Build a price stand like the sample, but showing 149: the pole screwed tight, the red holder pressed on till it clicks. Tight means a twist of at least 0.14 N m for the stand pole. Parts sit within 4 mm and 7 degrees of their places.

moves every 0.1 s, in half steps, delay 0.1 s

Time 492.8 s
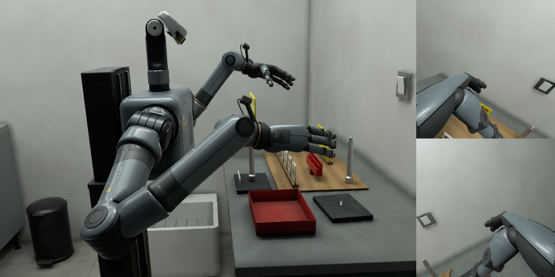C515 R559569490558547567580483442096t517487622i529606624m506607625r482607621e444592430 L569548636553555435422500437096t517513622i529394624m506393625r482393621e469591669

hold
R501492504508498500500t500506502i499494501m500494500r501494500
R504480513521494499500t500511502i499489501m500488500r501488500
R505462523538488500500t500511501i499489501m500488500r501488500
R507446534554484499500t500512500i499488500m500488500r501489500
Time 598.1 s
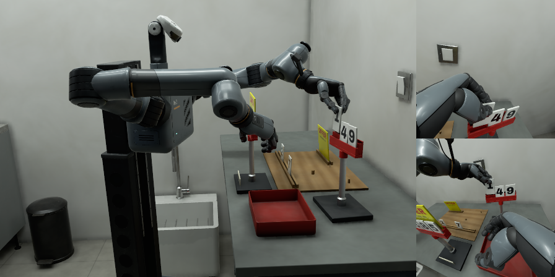C515 R528574522487570570599516502040t517518624i526575625m506575624r485575621e423528498 L592556533511568428401505490000t517462623i524447625m506447624r487448621e550542652

L500502500
hold
hold
hold
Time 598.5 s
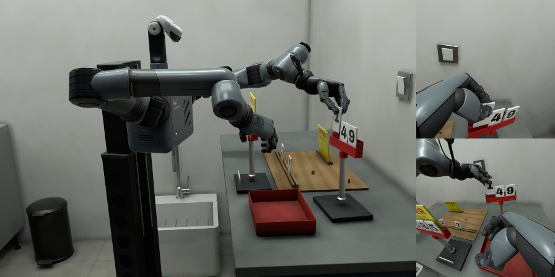C515 R528574522487570570599516502040t517518624i526575625m506575624r485575621e423528498 L592556533511568427401505490000t517462623i524447625m506447624r487448621e550542652

L499500501499498499500
L498504504497496500500
L497508506497496500500
L498510507497496500500
L500510506497496497500
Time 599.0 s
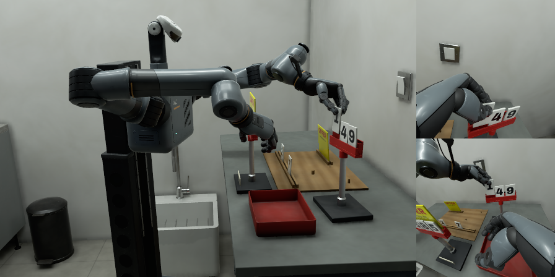C515 R528574522487570570599516502040t517518624i526575625m506575624r485575621e423528498 L592557534513567427401506488000t517462623i524447625m506447624r487448621e550543653

L500510506497496497500
L500510506497496500500
L503508503
L506508500500500500500
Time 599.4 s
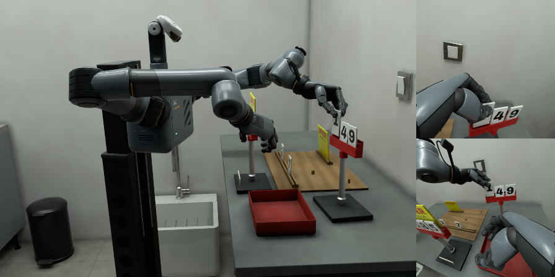C515 R528574522487570570599516502040t517518624i526575625m506575624r485575621e423528498 L592559535516565426401506485000t517462623i524447625m506447624r487448621e550544654

L503508500
L500508500t501483494m500504498r500502499
L500506500
L500506500
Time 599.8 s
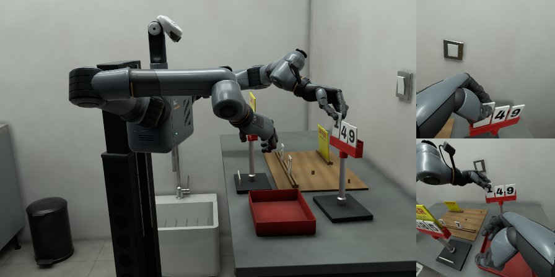C515 R528574522487570570599516502040t517518624i526575625m506575624r485575621e423528498 L592561535516565426401506485000t517462623i524447625m506447624r487448621e550545654

L500508500
L497510500500502500500
L497512500
L499510501500502500500
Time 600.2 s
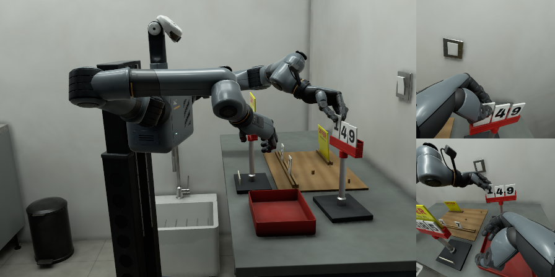C515 R528574522487570570599516502040t517518624i526575625m506575624r485575621e423528498 L592563535515565426401506485000t516462623i524447625m506447624r487448621e550545655

L499510501
L500510500
L499510499
L499508499
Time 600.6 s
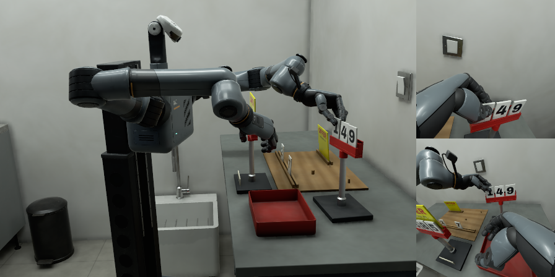C515 R528574522487570570599516502040t517518624i526575625m506575624r485575621e423528498 L592565535515565425401506486000t516462623i524447625m506447624r487448621e550547655

hold
L500504500
hold
hold
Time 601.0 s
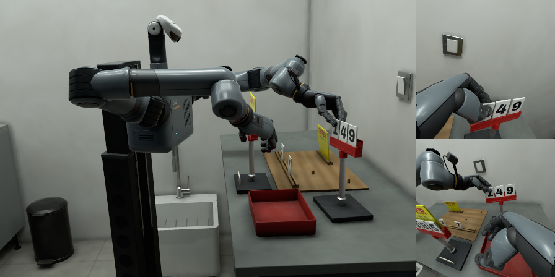C515 R528574522487570570599516502040t517518624i526575625m506575624r485575621e423528498 L592566535515565425401507486000t516462623i524447625m506447624r487449621e551547655

Lt501488496i499508497m500502499r500501500
Lt500497499i500502499m500501500r500501500
Lt500501500i500499500m500499500r500499500
Lt500501500i500499500m500498500r500498500
Lt500502500i500498500m500497500r500497500
Lt500502500i500497500m500497500r500496500
Lt500506499i501491499m500494500r499490501
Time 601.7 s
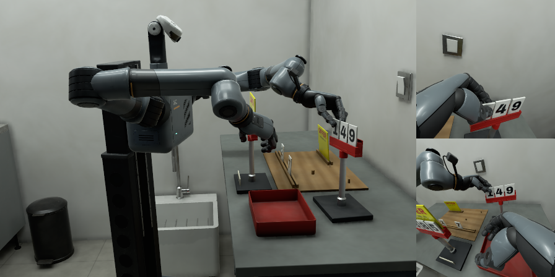C515 R528574522487570570599516502040t517518624i526575625m506575624r485575621e423528498 L592566535515565425401507486003t517465624i524445625m506445624r487448620e551547655

Lt500506500i501493500m500494501r499489501
Lt500503500r499487501
Lr499489501
L503498506t500502500i500497500m500495500r499487501
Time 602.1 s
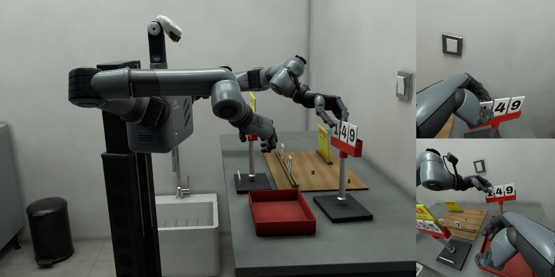C515 R528574522487570570599516502040t517518624i526575625m506575624r485575621e422528498 L591566534515565425401506486015t516470623i525437625m506439624r486440620e551547655

L501486521t500506500i501494499m500493500r499485501
L501472540m500493500r499486501
L506460565500502500500m500496500r500497500
L518458587r500505500
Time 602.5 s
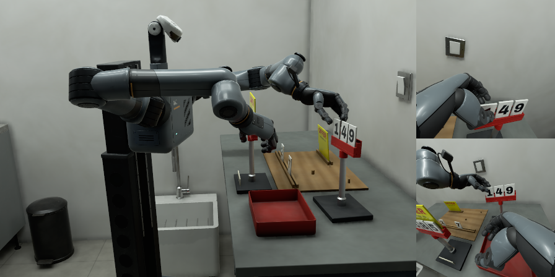C515 R528574521487570570599516502040t517518624i526575625m506575624r485575621e422528498 L591563539515565426401506486025t516474623i525433624m506433625r485425621e551546659

L537470602499504501500r501507500
L554484608498506504500
L558490610498506504500
L551490608500506503500
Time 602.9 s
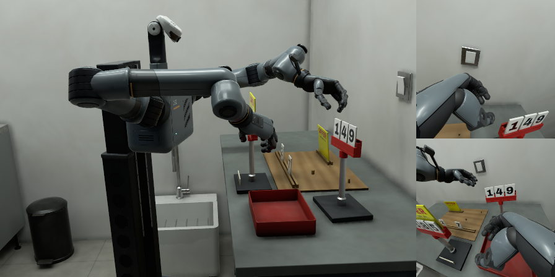C515 R528574522487570570599516502040t517518624i526575625m506575624r485575621e423528498 L599557560512565425401506488028t516476623i526431624m506431625r485430621e550545679

L541488612500506503500
L532488615
L525490618499504501500
L519490618500506503500
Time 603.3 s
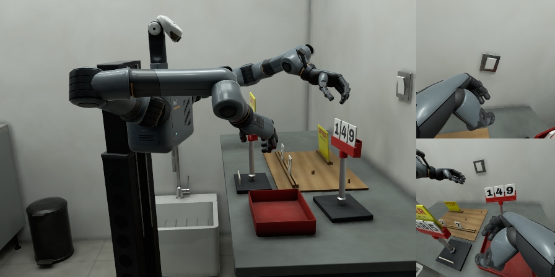C515 R528574522487570570599516502040t517518624i526575625m506575624r485575621e423528498 L608555585509565424400504492028t516476623i526431624m506431625r485430621e543546699

L518488620500506503500
L515488620499506501500
L513492621500506503500
L513496621500506503500
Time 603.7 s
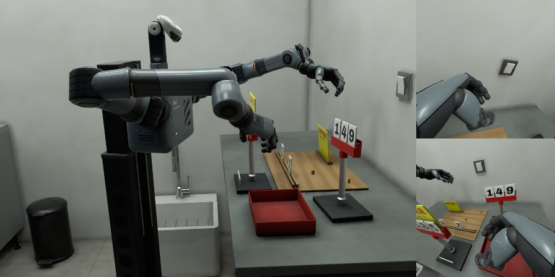C515 R528574522487570570599516502040t517518624i526575625m506575624r485575621e423528498 L611552612505564424400503496028t516476623i526431624m506431625r485430621e531547715

L515506617497506503500
L515524614497506503500
L513548605500504503500
L511570588500504503500
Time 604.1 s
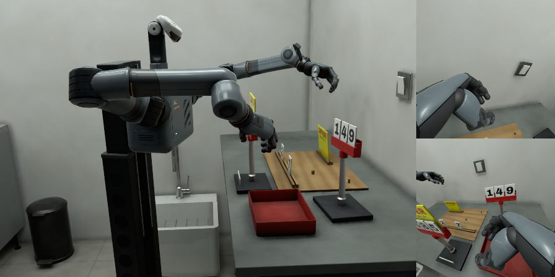C515 R528574522487570570599516502040t517518624i526575625m506575624r485575621e423528498 L614554638501564423400501500028t516476623i526431624m506431625r485430621e519547725

L509592565499504501500
L506604538500504500500
L503604519
L501588504
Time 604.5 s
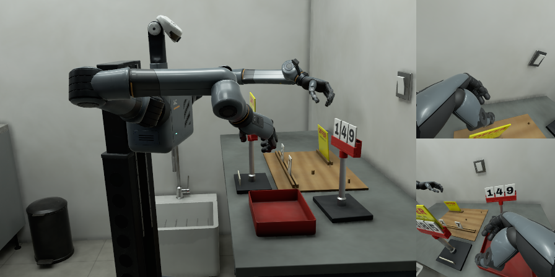C515 R528574522487570570599516502040t517518624i526575625m506575624r485575621e423528498 L615573653498564423400500502028t516476623i526431624m506431625r485430621e513552730

L499570496
L499550493
L499530496
hold
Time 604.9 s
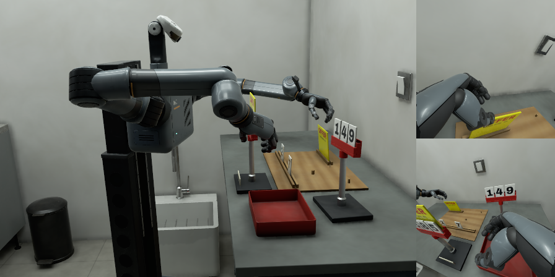C515 R528574522487570570599516502040t517518624i526575625m506575624r485575621e423528498 L616589653498564423400500503028t516476623i526431624m506431625r485430621e513560730

L500502500
hold
hold
L498510483
